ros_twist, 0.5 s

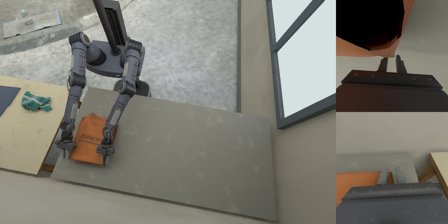R 860 -152 883, 84 -4 -54, -2 -100 3, 22. L 860 120 884, 84 -4 -54, 3 100 -3, 22. Base. Camera 913 522 2069, -38 -1 -92, -12 99 4

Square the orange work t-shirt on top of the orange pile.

right_twist: {linear: {x: 0.001, y: -0.016, z: 0.004}, angular: {x: 0.00, y: 0.00, z: 0.00}}
right_gripper: {position: 0.022}
left_twist: {linear: {x: 0.001, y: 0.014, z: 0.003}, angular: {x: 0.00, y: 0.00, z: 0.00}}
left_gripper: {position: 0.022}
cmd_vel: {linear: {x: 0.000, y: 0.000}, angular: {z: 0.000}}
